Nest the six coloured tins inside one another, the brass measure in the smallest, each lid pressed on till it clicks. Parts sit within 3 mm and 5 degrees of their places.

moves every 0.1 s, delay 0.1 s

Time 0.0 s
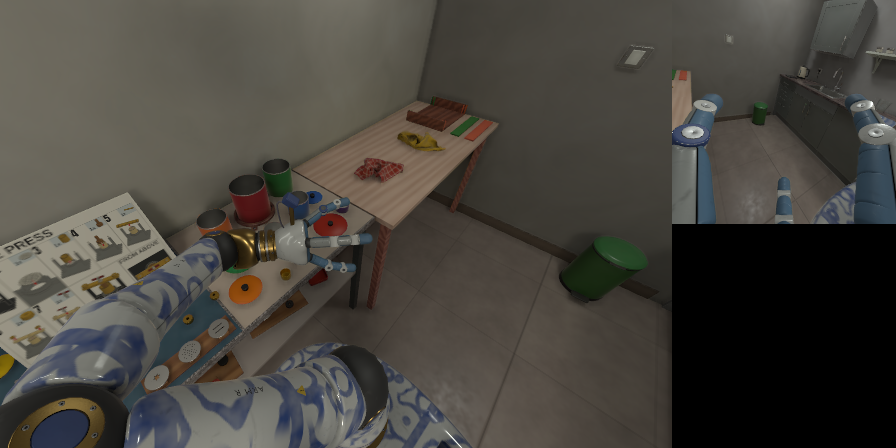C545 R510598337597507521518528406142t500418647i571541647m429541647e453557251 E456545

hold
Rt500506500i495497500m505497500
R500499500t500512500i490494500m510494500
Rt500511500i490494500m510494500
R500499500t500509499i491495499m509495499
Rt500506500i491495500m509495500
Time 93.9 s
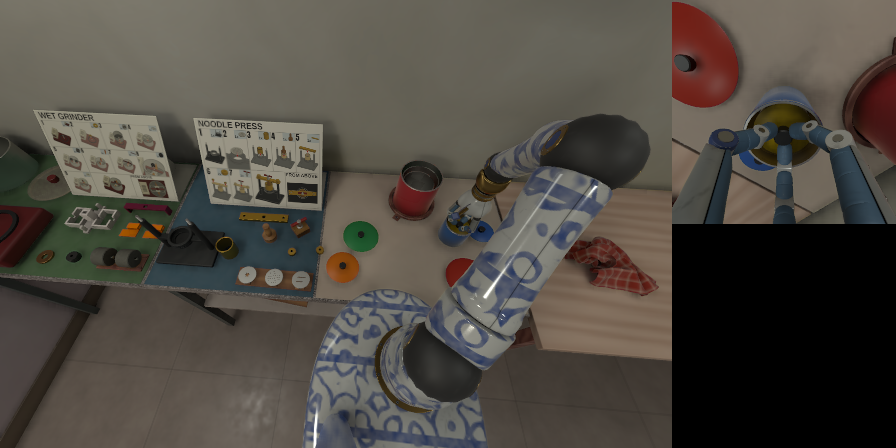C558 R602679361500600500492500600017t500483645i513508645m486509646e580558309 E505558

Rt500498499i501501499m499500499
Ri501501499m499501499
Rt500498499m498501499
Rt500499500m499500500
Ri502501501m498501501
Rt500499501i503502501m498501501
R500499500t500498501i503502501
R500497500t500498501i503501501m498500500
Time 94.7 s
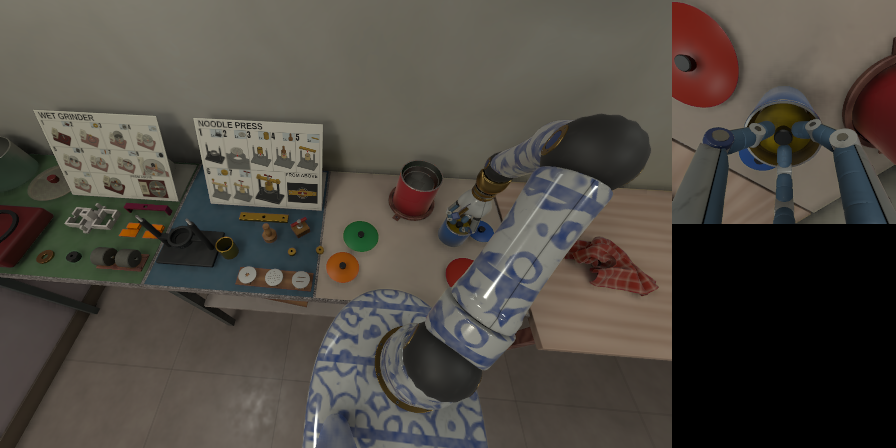C558 R602678361500600500492500600025t500479645i517510645m482511646e580558309 E505558

R500493500i502501501m499500501
R500487500
R500482500
R500480500
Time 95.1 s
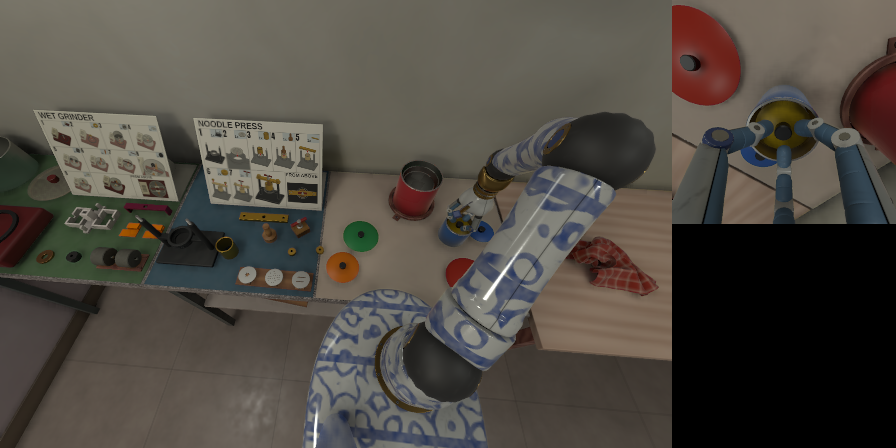C558 R602675361500600500492500600029t500478646i519511646m480511647e579556308 E505558

R500485499
hold
R500499500
hold
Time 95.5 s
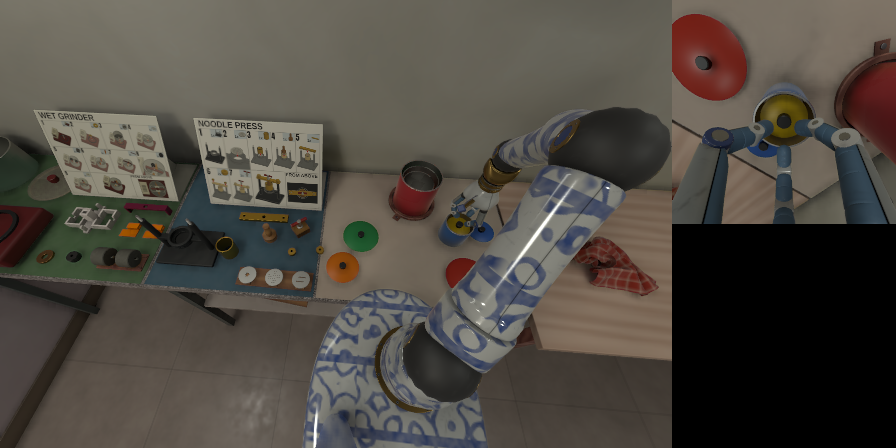C558 R602669361500600500492500600029t500478646i519511646m480511647e577553305 E505558

hold
hold
R501493500t500494500i505503500m495503499
R503486501502501499500t500491500i507504500m493504499
R514489502507502496500m493504500
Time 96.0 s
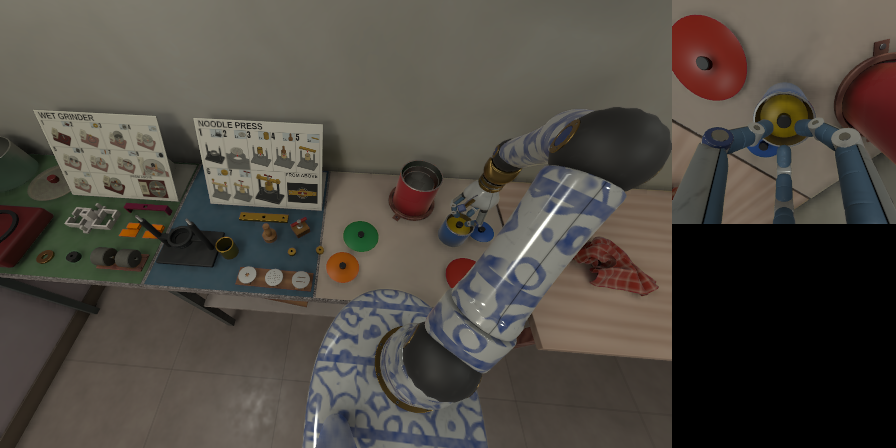C558 R602668361500600500492500600031t500476646i520512646m480512647e577552305 E505558

R527497502512503493500i504502500
R535507503513505491500
R538515504511506492500
R537521505502506498500
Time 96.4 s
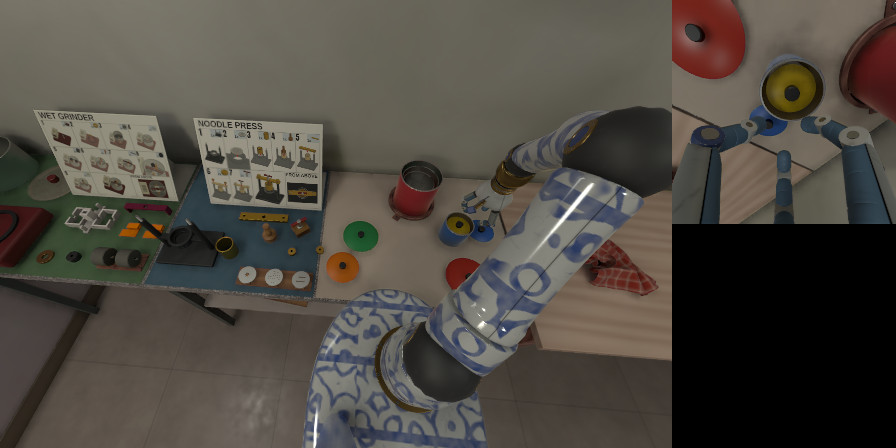C558 R613666363510598515497486599046t500469646i526515646m473516647e578550301 E505558

R533525505493505505500
R524527504489504509500
R514526502488504509500
R506522501492503506500
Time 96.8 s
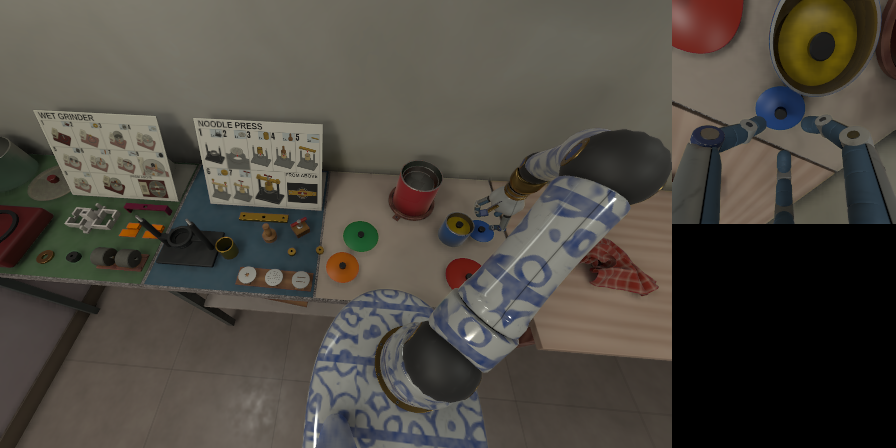C558 R626677364505600508505492600046t500469646i527515646m473516647e588563307 E505558

R502517501497501502500
R500509500
hold
hold
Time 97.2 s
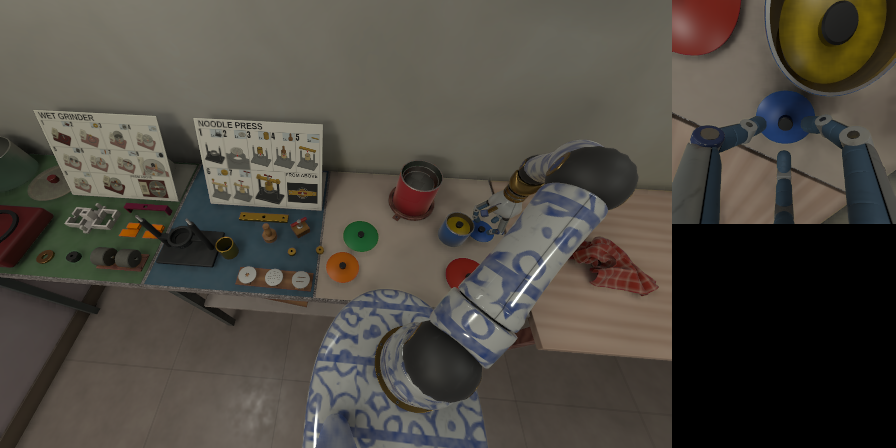C558 R628685365500600500508500600046t500469646i527515646m473516647e592572312 E505558

hold
hold
R500506500t500504500i496498500m504497500
R501512501
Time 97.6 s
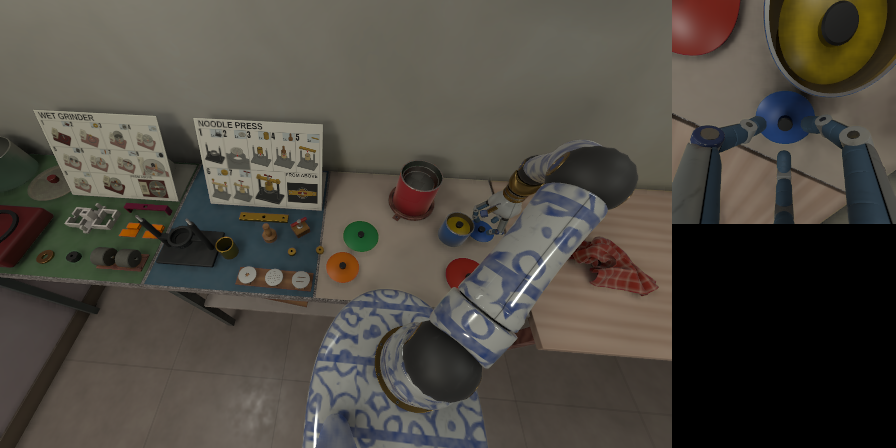C558 R628685365500600500508500600046t500469646i527515646m473516647e592572312 E505558

R501515502t500504500i496498500m505497500
R500515501t500504500i496498500m505498500
R500512500t500504500i496498500m505498500
R500508500t500504500i496498500m505497500
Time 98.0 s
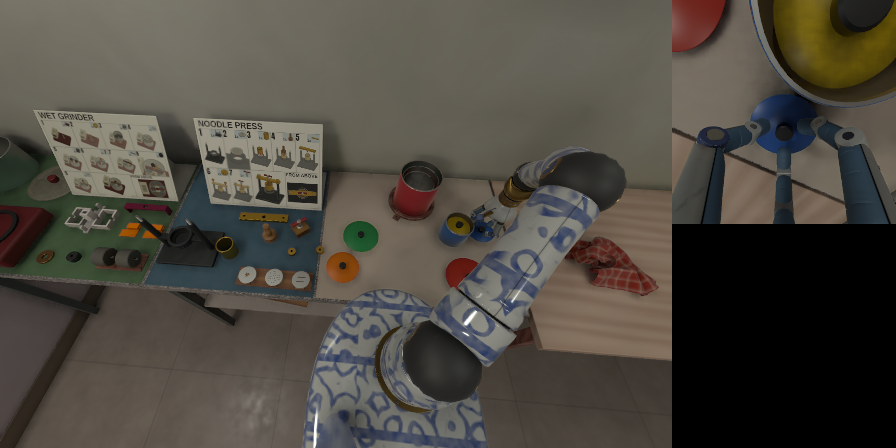C558 R628691365500600500508500600034t500474646i522513646m479512647e593576314 E505558

R500504500t500504501i496498500m505497500
Rt500504501i496497500m505497500
Rt500504500i496497500m505497500
Rt500506500i496497500m505497500
